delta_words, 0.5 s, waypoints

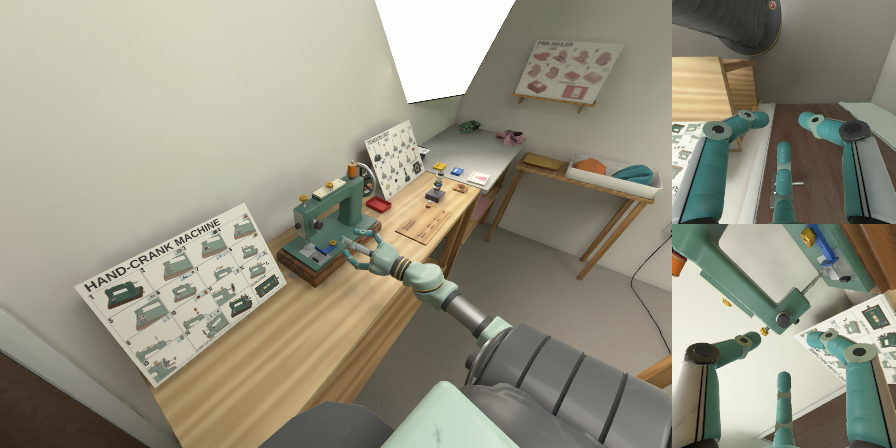R 40 513 573, -78 1 63, -61 26 -75, 59, tips 0 -38 146, 33 19 147, -32 19 147. L -445 315 -85, 0 100 -1, -19 -1 -98, 39, tips 0 28 146, 24 -14 146, -24 -14 146. Base. Head -39 38. Camera 714, 0 62 79, 100 0 0

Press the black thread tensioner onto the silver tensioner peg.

done
